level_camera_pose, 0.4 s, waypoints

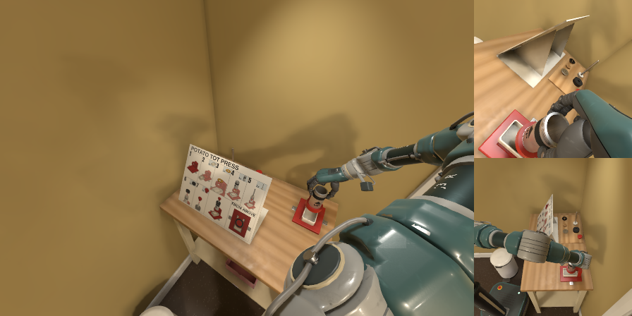R 340 549 429, 0 100 -3, -91 1 42, 46, tips 15 16 124, 24 77 126, 6 77 126, -10 40 66, -22 39 60. Base. Camera 715, 0 64 77, 100 0 0
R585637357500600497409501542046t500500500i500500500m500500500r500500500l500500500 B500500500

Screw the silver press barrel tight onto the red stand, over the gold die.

R585637358500600498447501585029t501520496i499489498m500489497r500500497l501501498
